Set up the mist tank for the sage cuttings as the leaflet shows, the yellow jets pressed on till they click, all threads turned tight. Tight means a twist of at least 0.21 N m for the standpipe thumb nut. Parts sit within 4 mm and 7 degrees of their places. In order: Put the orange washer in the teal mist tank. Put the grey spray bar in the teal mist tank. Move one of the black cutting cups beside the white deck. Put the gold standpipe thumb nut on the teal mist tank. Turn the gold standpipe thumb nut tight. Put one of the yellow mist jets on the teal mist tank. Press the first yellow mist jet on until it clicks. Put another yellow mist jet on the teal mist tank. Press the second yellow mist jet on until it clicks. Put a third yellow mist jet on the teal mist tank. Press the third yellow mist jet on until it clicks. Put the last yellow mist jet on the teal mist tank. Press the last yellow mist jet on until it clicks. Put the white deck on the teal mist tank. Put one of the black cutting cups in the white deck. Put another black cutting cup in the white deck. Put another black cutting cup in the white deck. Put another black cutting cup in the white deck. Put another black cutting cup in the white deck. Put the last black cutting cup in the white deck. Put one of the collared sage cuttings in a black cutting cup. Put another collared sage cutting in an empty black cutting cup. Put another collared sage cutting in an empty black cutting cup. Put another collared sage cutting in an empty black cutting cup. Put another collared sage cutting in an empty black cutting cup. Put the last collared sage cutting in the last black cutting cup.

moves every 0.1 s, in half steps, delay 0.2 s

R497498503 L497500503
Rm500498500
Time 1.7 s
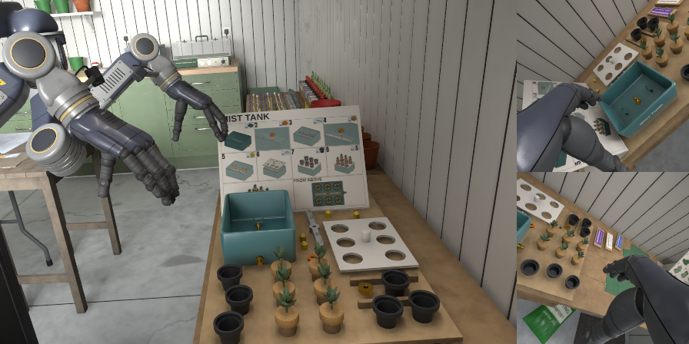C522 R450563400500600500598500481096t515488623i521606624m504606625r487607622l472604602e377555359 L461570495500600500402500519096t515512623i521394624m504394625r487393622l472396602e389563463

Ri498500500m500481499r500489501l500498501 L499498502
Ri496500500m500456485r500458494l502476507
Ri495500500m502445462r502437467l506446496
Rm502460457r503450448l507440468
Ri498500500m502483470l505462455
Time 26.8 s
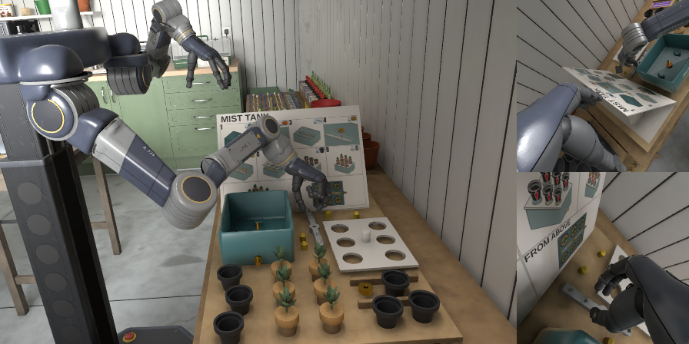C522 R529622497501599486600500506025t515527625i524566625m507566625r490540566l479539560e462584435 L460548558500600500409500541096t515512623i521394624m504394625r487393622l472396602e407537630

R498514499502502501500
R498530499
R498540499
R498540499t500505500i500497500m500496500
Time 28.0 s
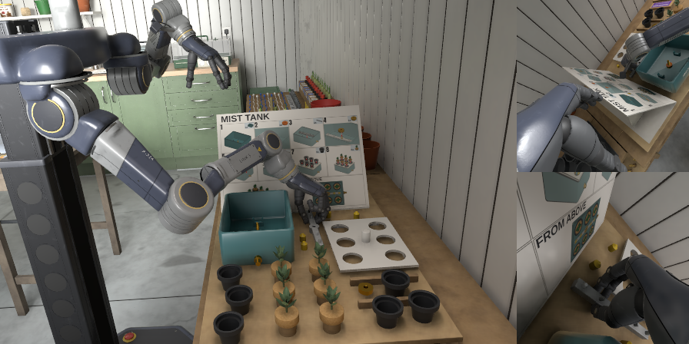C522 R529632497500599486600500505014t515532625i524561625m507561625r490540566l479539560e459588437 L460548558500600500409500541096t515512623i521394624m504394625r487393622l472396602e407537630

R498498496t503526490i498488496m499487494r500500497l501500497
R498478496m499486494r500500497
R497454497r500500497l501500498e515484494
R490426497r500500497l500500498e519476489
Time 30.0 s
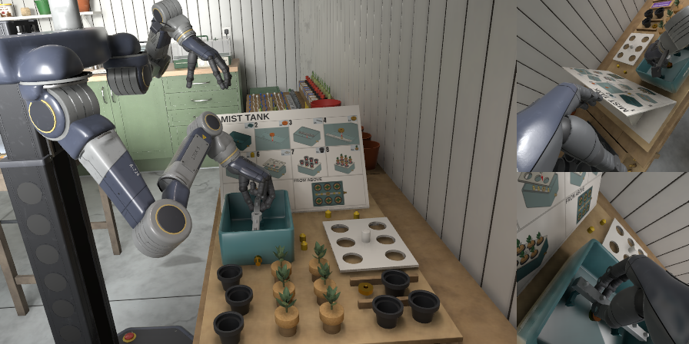C522 R494616490500599486600500501011t515535624i524560625m506560626r490542556l478541551e449594426 L461548558500600500409500541096t515512623i521394624m504394625r487393622l472396602e407537630

hold
R497500497500494500500
R495502496500490500500t501525490r500501500
R495512496500492500500
R496522499
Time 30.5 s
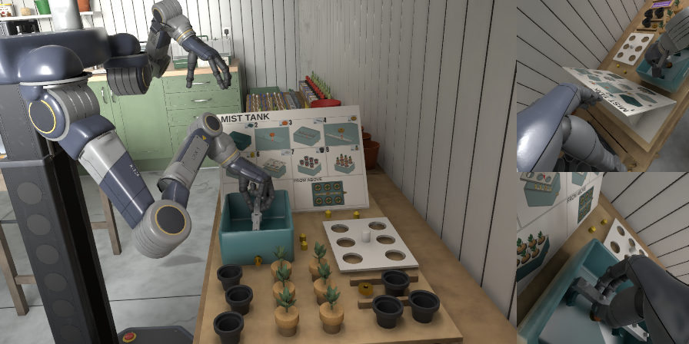C522 R493617490500599486600500503011t515535624i524560625m506560626r490542556l478541551e448594425 L461548558500600500409500541096t515512623i521394624m504394625r487393622l472396602e407537630

R497530497
R498532499
R498524499
R498512499
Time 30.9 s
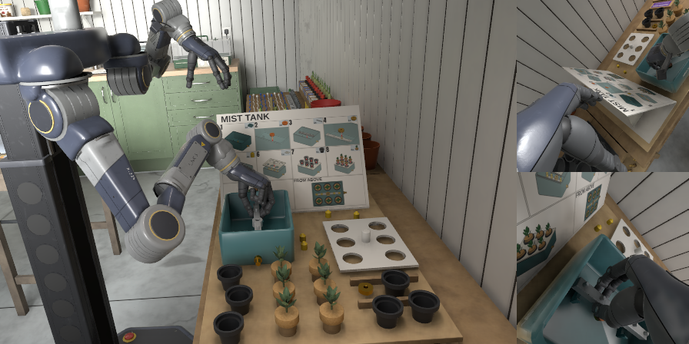C522 R493621490500599486600501506011t514535624i524560625m506560626r490543556l478541551e445596424 L460548558500600500409500541096t515512623i521394624m504394625r487393622l472396602e407537630

R498504499
hold
hold
R498500499t501519493i498491497m500490495
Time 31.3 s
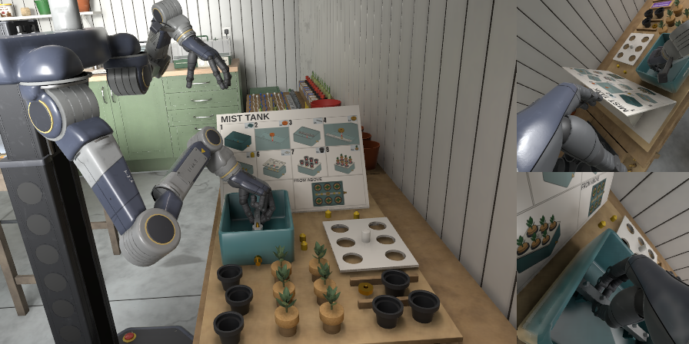C522 R493625490500599486600500506011t515535624i524560625m506560626r490543556l478541551e443597423 L460548558500600500409500541096t515512623i521394624m504394625r487393622l472396602e407537630

R498502499t500507498i499497499m500496498
Rt500499500i500501500m500501500
Rt500498500i501502500m499502500
Rt500497500i500503500m500503500
Rt500496500i500504500m500504500
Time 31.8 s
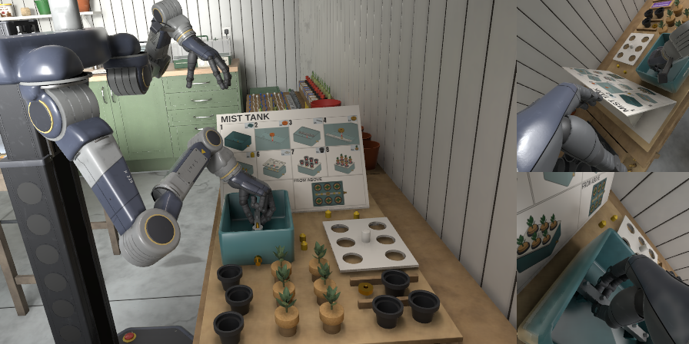C522 R493625490500599486600500506013t515534625i523562625m506561626r490543556l478541551e443597423 L461548558500600500409500541096t515512623i521394624m504394625r487393622l472396602e407537630

Rt500494500i500506500m500505500r500498503l500500503
Rt500496500i500503500r500499503l500499503
Rr500498506l501498506
Ri500499500m500500499r500500504l500499504
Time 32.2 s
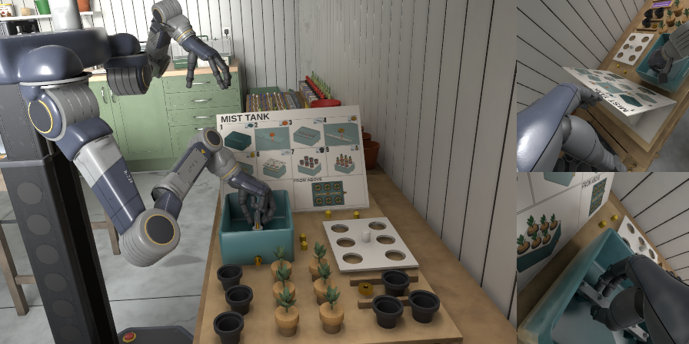C522 R493625490500599486600500506022t515529625i524566625m506565626r490543557l478541552e443597423 L460548558500600500409500541096t515512623i521394624m504394625r487393622l472396602e407537630

R498494499r500500504l500500503
R497474497r500500502l500500502e516490500
R497448497r500500502e527482501
R501420496e539472509
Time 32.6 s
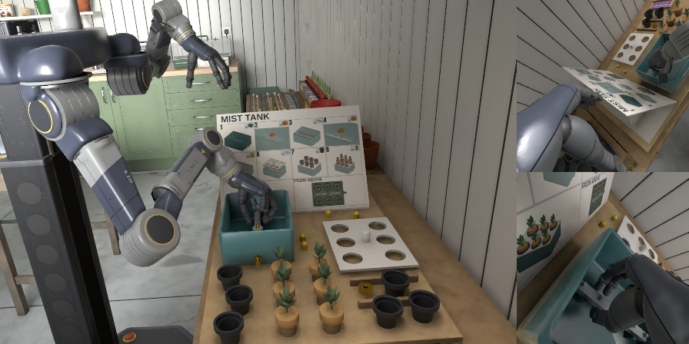C522 R493625490500599486600500506025t515527625i524567625m506567625r490541563l478540557e443597423 L460548558500600500409500541096t515512623i521394624m504394625r487393622l472396602e407537630

R510406488t500496500i500504500m500504500r500499502l501500501e546464506
R534430464503500500500t500488500i500512500m500513500e525470484
R559464437504502498500t500481500i500519500m500519500e496484461
R572490420506502499500e479492452
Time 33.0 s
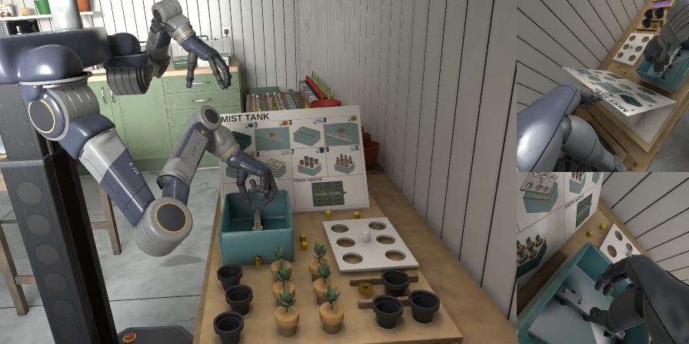C522 R494609489501599486600500506027t515526625i524568625m506567625r490541565l479540559e451591424 L460548558500600500409500541096t515512623i521394624m504394625r487393622l472396602e407537630

R575504416e475494454
R575508419504502498500e477492461
R575508422506502499500
R577508420506502499500
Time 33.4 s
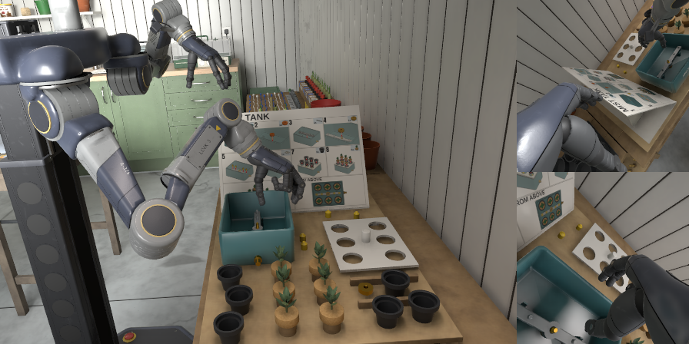C522 R509605473500599489600500505063t514508625i524586625m506586625r490540566l479540559e448589415 L460548558500600500409500541096t515512623i521394624m504394625r487393622l472396602e407537630

R575508419504502498500
R575508419504502498500
R574508421504502498500
R574508421504502498500e514472486
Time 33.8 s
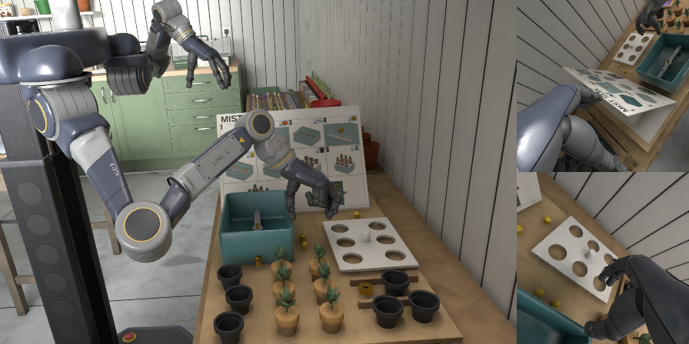C522 R526607456500600493600500504065t514507625i524586625m506586625r490540566l479540559e446586409 L461548558500600500409500540096t515512623i521394624m504394625r487393622l472396602e407537630

R575508422504500498500
R577508420504502498500
R574510424504502498500
R572512427504500498500
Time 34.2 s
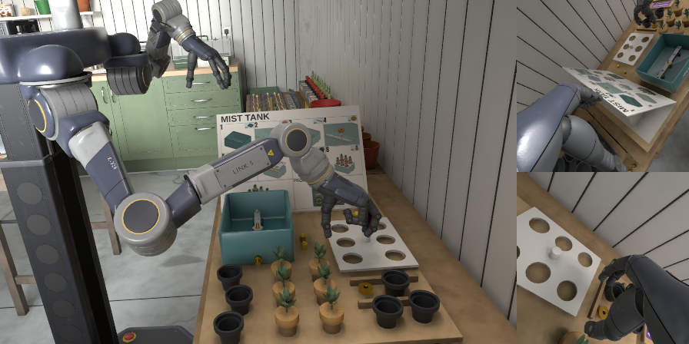C522 R544609438500600496600500503065t514507625i524586625m506586625r490540566l479540559e449580407 L460548558500600500409500541096t515512623i521394624m504394625r487393622l472396602e407537630

R563514435504500498500
R537516460
R513516487
R500510500
